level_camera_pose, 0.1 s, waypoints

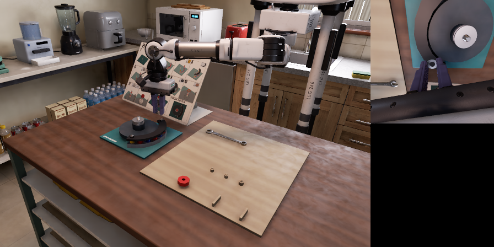R -88 423 906, 1 100 0, -93 0 38, 17. Base. Camera 536, 1 46 89, 100 -2 0
R478606477501600500407500538017 B500500500

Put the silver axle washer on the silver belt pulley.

R461607477500600500407500538000
